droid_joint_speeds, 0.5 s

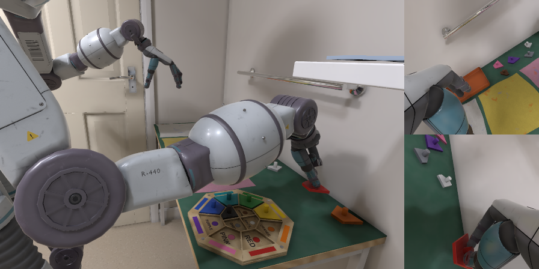R joints 32 16 -19 86 21 -56 -38, 786 -175 815, 35 -28 -89, 68 73 4, 0, tips 21 43 153, 24 71 155, 9 56 78. L joints -10 45 23 137 44 -83 19, 435 415 1015, 0 0 -100, -100 0 0, 119, tips 21 14 152, 30 -130 154, 6 -130 154. Torso joints 558. Base. Camera 302 -633 1128, 28 91 -31, 96 -29 3

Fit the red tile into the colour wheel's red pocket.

[-0.24, -0.10, 0.07, 0.31, -0.71, -0.19, 0.68, 1.00, 0.000, 0.000, 0.000, 0.000, 0.000, 0.000, 0.000, 0.000, 0.000, 0.00, 0.00, 0.00, 0.00, 0.00, 0.00, 0.00, 0.00, 0.000, 0.000, 0.000, 0.000, 0.000, 0.000, 0.000, 0.000, 0.000, -0.001, 0.000, 0.000, 0.000]
